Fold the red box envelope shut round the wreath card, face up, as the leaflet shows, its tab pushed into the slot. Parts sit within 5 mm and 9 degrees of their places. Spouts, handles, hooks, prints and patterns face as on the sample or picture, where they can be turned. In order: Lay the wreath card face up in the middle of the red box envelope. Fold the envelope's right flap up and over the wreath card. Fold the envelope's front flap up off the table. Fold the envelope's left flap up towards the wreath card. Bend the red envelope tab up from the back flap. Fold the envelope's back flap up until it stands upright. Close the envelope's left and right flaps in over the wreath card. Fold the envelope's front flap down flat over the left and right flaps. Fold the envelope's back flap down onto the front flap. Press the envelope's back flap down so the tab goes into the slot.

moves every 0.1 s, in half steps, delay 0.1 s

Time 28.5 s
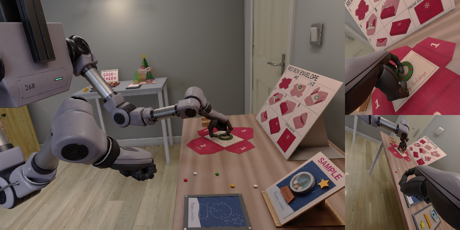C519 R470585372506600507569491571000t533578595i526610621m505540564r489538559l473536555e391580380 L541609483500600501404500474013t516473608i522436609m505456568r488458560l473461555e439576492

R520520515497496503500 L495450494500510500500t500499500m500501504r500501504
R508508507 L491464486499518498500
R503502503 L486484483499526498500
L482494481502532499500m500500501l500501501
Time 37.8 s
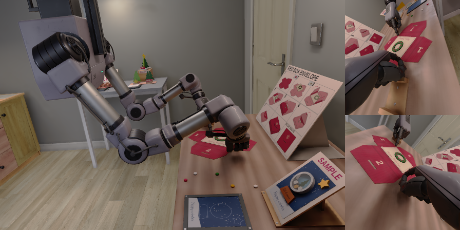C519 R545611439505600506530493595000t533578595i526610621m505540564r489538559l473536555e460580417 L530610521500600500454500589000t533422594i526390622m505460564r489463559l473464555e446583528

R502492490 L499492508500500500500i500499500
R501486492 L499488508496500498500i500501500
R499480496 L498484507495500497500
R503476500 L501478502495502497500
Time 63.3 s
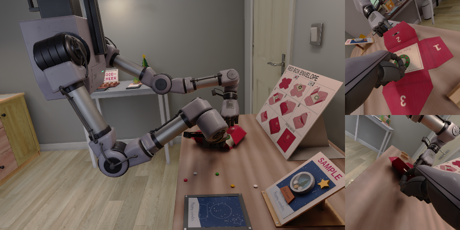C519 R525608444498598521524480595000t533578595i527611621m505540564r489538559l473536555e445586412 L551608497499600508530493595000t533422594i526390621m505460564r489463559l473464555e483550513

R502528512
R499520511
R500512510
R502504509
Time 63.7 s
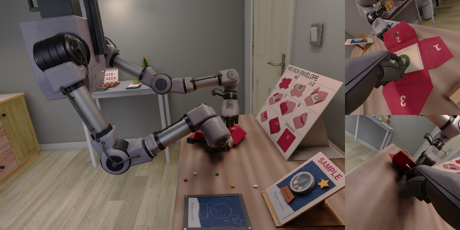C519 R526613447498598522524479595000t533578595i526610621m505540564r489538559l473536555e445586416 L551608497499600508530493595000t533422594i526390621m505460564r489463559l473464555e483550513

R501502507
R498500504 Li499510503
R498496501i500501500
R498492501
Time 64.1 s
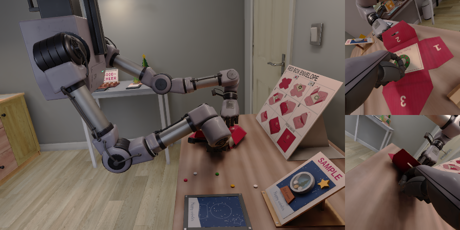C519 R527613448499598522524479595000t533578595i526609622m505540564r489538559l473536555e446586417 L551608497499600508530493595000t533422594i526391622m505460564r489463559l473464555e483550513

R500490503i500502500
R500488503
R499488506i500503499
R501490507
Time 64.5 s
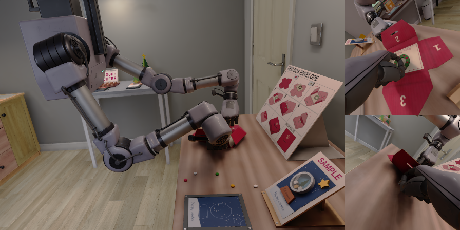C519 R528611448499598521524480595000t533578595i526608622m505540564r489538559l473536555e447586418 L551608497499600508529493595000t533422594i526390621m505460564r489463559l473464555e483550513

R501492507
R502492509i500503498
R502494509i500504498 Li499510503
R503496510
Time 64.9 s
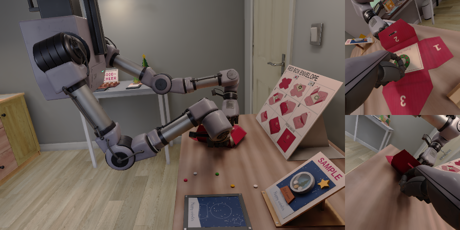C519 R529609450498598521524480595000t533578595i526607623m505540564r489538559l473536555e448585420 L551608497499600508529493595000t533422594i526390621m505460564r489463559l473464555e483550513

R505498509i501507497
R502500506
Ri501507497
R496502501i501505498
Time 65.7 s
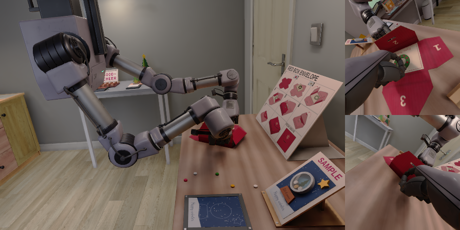C519 R531608452499598521524480595000t533578595i526610621m505540564r489538559l473536555e450584422 L551608497499600508530493595000t533422594i526390621m505460564r489463559l473464555e483550513

R480492478
R472494466 L487524497
R468498464 L488518494
R472494469i500499501 L490514490
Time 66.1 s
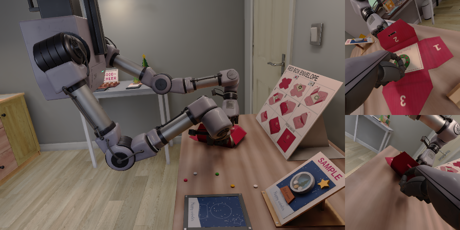C519 R528607448499598521524480595000t533578595i527613620m505540564r489538559l473536555e448585417 L551608497499600508529493595000t533422594i526390621m505460564r489463559l473464555e483551513

R478484476i500497502 L491510489
R479464474 L494508489
R476448471503500500500 L494504487i500504501
R488434482506498498500i500499500 L494496489502496499500i500503501
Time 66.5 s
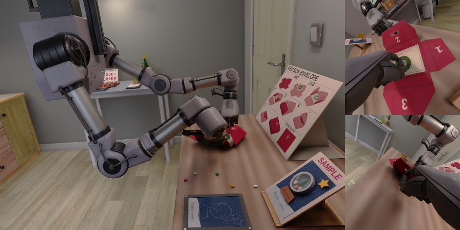C519 R522601441499598522524479595000t533578595i527611621m505540564r489538559l473536555e444586406 L550607495500599510530490595000t533422594i526397623m505460564r489463559l473464555e482551511

R506432501511494494500 L493486495496492501500i500501501
R535450521512484493500 L497478505491492502500i501494499
R561476530509476492500 L496476508490490503500i501492497
R579492534506470495500 L480482519486486501500i501492497
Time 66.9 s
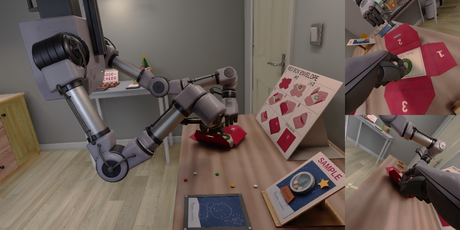C519 R524590441501596527518473595000t533578595i526610621m505540564r489538559l473536555e449584403 L549604494498600506526494596000t533422594i526398624m505460564r489463559l473464555e481553511

R581498533505466496500 L458490534482480500500
R577502535500466497500 L434502549482476500500
R573504536495468497500 L420510557483474498500
R566508540486472496500 L414514562485474497500
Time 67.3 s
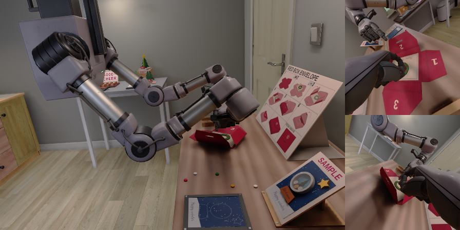C519 R543589450496595530492470595000t533578595i526610621m505540564r489538559l473536555e475569416 L539602501499600493510507599000t533422594i526390621m505460564r489463559l473464555e465571520

R557514544478476495500 L412514563485474497500
R552518548471478496500 L412512563485476497500
R549520548469480497500 L415512561485476497500
R541524541469482494500 L429512550492482499500
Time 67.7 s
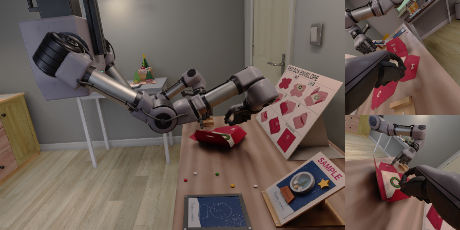C519 R553592458494598516475483595000t533578595i526610621m505540564r489538559l473536555e487556427 L523604512504599484494516598000t533422594i526390621m505460564r489463559l473464555e448582532

R526530533471482493500 L449514536500492500500
R510536522474482490500 L474516519506500501500
R498538520478486489500 L493516508507504502500
R479540525484492493500 L500512503
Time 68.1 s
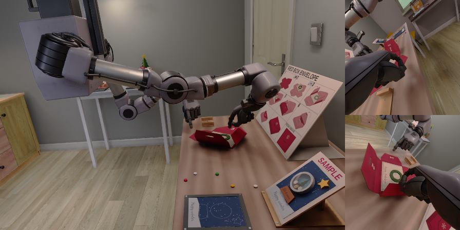C519 R559597464497600496462503592000t533578595i526610621m505540564r489538559l473536555e495538438 L512607521507598483486518597000t533422594i526390621m505460564r489463559l473464555e433586543

R466536528489498496500 L500504500503502500500
R466530525 L498502501
R475520517
R491510508
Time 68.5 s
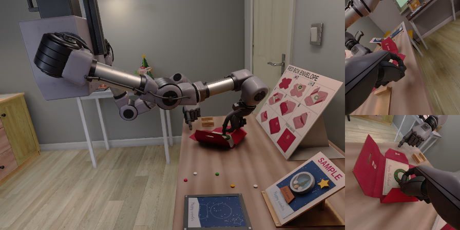C519 R553605470502599487459512590000t533578595i526610621m505540564r489538559l473536555e488548445 L512608521506599486488515598000t533422594i526390621m505460564r489463559l473464555e433586542

hold
hold
hold
hold
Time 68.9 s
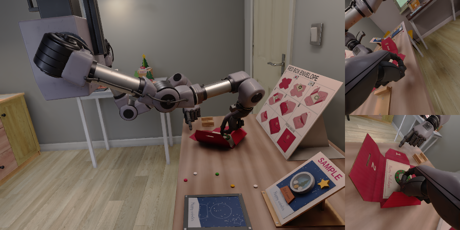C519 R553606470502599487459512590000t533578595i526610621m505540564r489538559l473536555e487548445 L512608521506599486488515598000t533422594i526390621m505460564r489463559l473464555e433586542

hold
R504500502
hold
R503498500
hold
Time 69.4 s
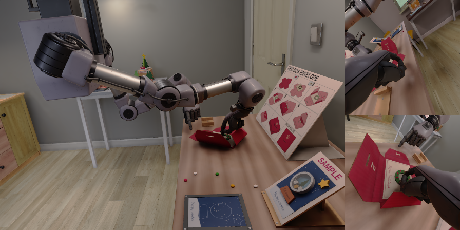C519 R553606470501599487459512590000t533578595i526610621m505540564r489538559l473536555e488547445 L512608521506599486488515598000t533422594i526390621m505460564r489463559l473464555e433586542

L500500500
hold
R500502500 L503504497503502500500
R500506500 L505512496507504502500
R499508498 L505518493507504502500
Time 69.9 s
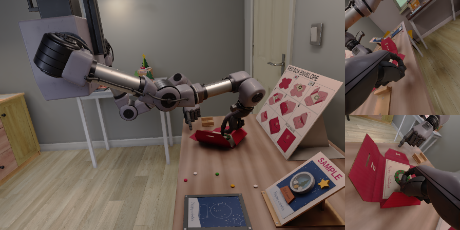C519 R553606471502599487459512590000t533578595i526610621m505540564r489538559l473536555e488547445 L512609521505599487488514598000t533422594i526390621m505460564r489463559l473464555e435586540

R499508498 L503518495506504501500
R499510498
R499512496 L500504500
R499514493
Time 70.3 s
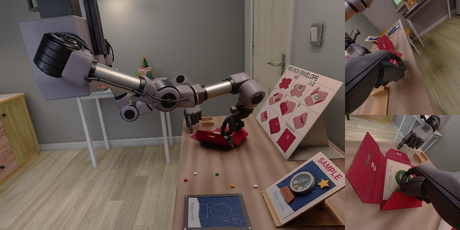C519 R553607470502599488459512590000t533578595i527611621m505540564r489538559l473536555e488547445 L513612520504599490490510599000t533422594i526389621m505460564r489463559l473464555e436586537

R498518491i500498501 Li500501500
R498522491
R495526491
R494526492i499494503
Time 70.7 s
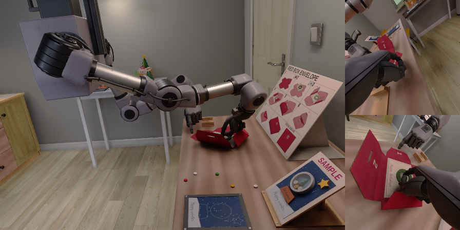C519 R554608469501599489459510590000t533578595i527615619m505540564r489538559l473536555e489546443 L513612520505599490491511599000t533422594i527389621m505460564r489463559l473464555e436586537

Ri499493503 L496502501i500501501
Ri499491504
Ri499489504
Ri499488504
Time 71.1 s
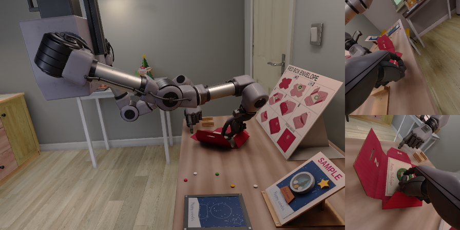C519 R554609468500600491459508591000t533578595i527618618m505540564r489538559l473536555e489546442 L513612520505599490491511599000t533422594i527389621m505460564r489463559l473464555e436586537

Ri498485506 L502502499
Ri498484506 L509502498
Ri498484506 L513502494
Ri498483506 L511502491
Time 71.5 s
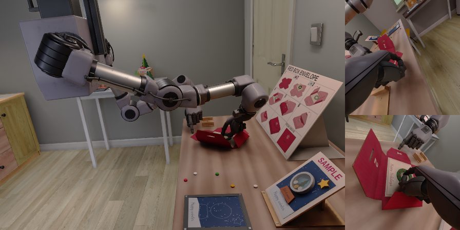C519 R554609469500600491459508591000t533578595i527617618m505540564r489538559l473536555e489546442 L514612520504599490490511599000t533422594i527389621m505460564r489463559l473464555e437586537

R493522495i498482506 L508502491i500502501
Ri498482506 L508502491i500501500
Ri498484505 L507502492
Ri498485505 L503502495
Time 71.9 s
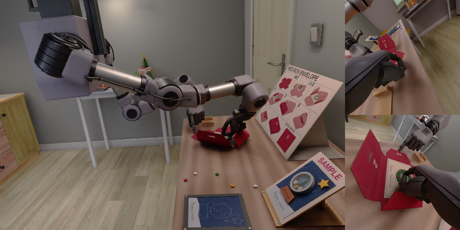C519 R554608469500600492459507591000t533578595i527613620m505540564r489538559l473536555e490546442 L517611519504599489491511599000t533422594i526391622m505460564r489463559l473464555e439585535

Ri498484505
Li500498499
Ri498484505
hold
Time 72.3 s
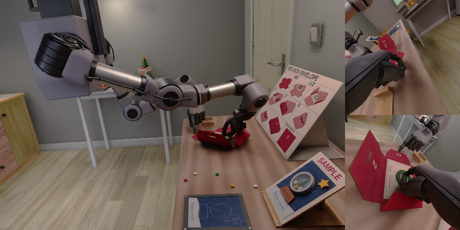C519 R554608469500600492459507591000t533578595i527611621m505540564r489538559l473536555e490546442 L517611518504599489492511599000t533422594i526392622m505460564r489463559l473464555e440585535

hold
Ri498484505 Li500499500
hold
L500500497
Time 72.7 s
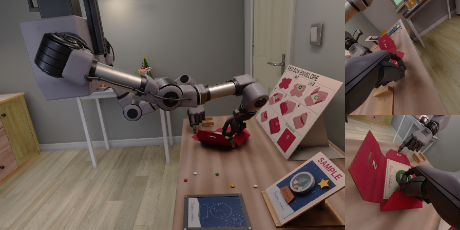C519 R554608469500600492459507591000t533578595i527611621m505540564r489538559l473536555e490546442 L517611518504599490492511599000t533422594i526391621m505460564r489463559l473464555e440585534

L503496497i500498499
L506494498497502497500i500497499
L509496498492508493500
L512496498487514490500
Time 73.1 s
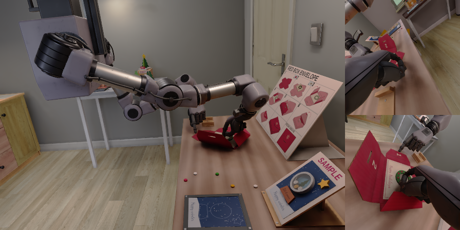C519 R554608469500600492459507591000t533578595i526610622m505540564r489538559l473536555e490546442 L518611518505599488494512599000t533422594i526393622m505460564r489463559l473464555e441585536

L515496496484520487500i501496499
Ri499486503 L516494495484518487500i501495499
L514492491488512492500i501495498
L511488491492506496500
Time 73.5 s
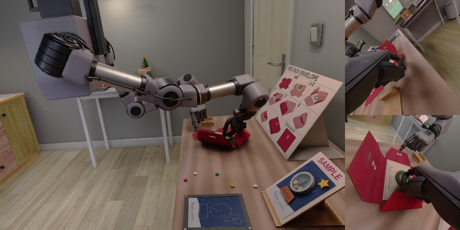C519 R554608469500600492459507591000t533578595i526608622m505540564r489538559l473536555e490546442 L521610518511597477509522597000t533422594i526390622m505460564r489463559l473464555e444583540

Ri499488503 L508484488i501495498
L508486488500498500500i500497499
L509488485
Ri499489503 L508490488i500502501
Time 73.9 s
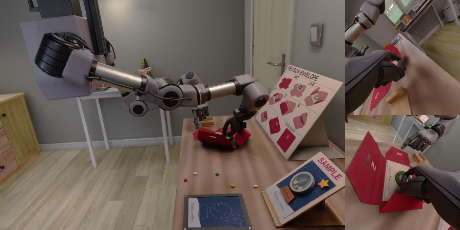C519 R555608469500600492459507591000t533578595i526608622m505540564r489538559l473536555e490546442 L524606516511596474511524596000t533422594i527386620m505460564r489463559l473464555e447582539

Ri499489503 L508490488i500503501
L510492487i500503501
Ri499490503 L510494487
L511496488i500501500
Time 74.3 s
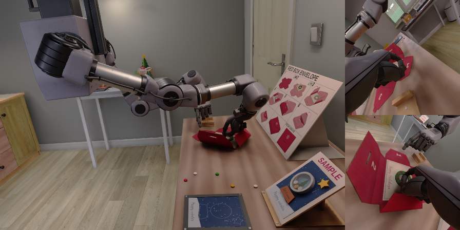C519 R555608469500600492459507591000t533578595i526608622m505540564r489538559l473536555e490546442 L527604513511596475511524596000t533422594i527389621m505460564r489463559l473464555e450581537

L510500487
Ri499490503 L511502486
L510504487
Ri499491503 L507506489500494503500
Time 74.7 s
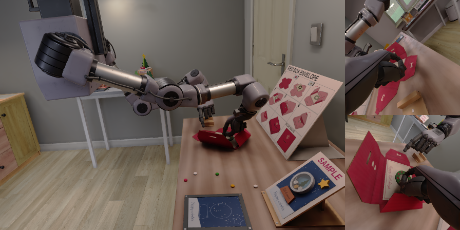C519 R555608469500600492459507591000t533578595i526609622m505540564r489538559l473536555e490546442 L530604511511596475511524596000t533422594i526390621m505460564r489463559l473464555e453579534

L500508490501484507500
L495512491503478510500
Ri499491503m500499499 L491516492503478510500
L489518493500478510500
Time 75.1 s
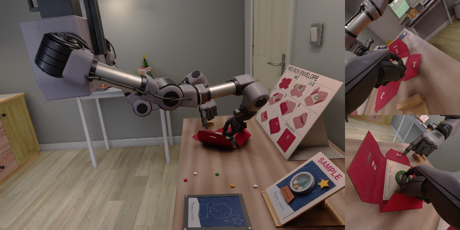C519 R555608469500600492459507591000t533578595i526609622m505540564r489538559l473536555e490546442 L532605509509597477501523597000t533422594i526390621m505460564r489463559l473464555e453580531

Ri499491503 L488516494500478510500
L489516496500480510500
Rm500501501 L489514496501482507500
Ri499492503 L490510498499488506500
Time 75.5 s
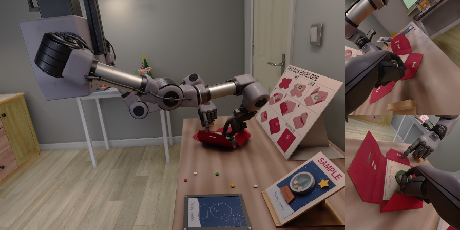C519 R555608469500600492459507591000t533578595i526610621m505540563r489538559l473536555e490546442 L530608507506597478484522596000t533422594i526390621m505460564r489463559l473464555e449582529

hold
hold
Ri499491503
hold
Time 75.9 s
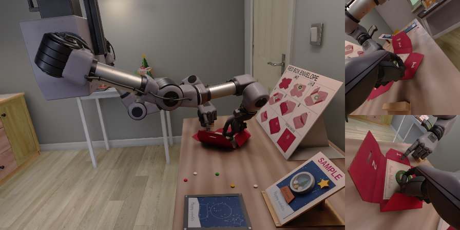C519 R555608468500600492459507591000t533578595i526610621m505541564r489538559l473536555e490546442 L530609507505597478478522595000t533422594i526390621m505460564r489463559l473464555e447583528

hold
Rm500499500 L491502502
L490504500
hold
hold
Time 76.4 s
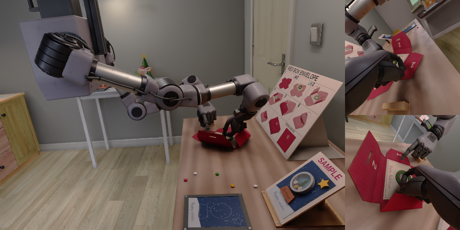C519 R555608469500600492459507591000t533578595i526610621m505540564r489538559l473536555e490546442 L529609507505597478478522595000t533422594i526390621m505460564r489463559l473464555e447583528

L493502503501500502500
L485498510504502499500
L474496519507506499500
Rm500501500 L457494532513514500500
L446492544516518497500
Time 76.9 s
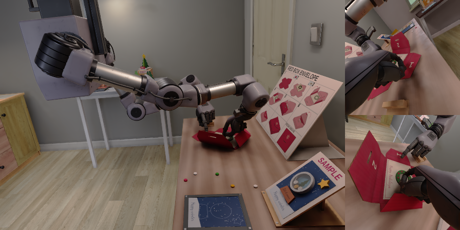C519 R555608469500600492459507591000t533578595i526610621m505540564r489538559l473536555e490546442 L526608510505598482481519596000t533422594i526390621m505460564r489463559l473464555e444584530

Ri499490503 L446500544513514497500
L451514538508508501500
L469522522504504502500
Ri499491502 L486524509
